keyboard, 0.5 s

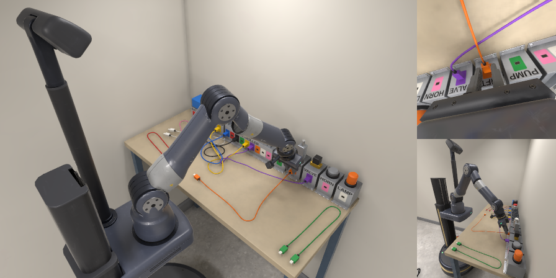R 327 877 943, 31 91 29, -70 1 72, 23. Base. Camera 939, -2 60 80, 100 3 0

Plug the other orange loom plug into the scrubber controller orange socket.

> a100 r29 s2 q22 z10
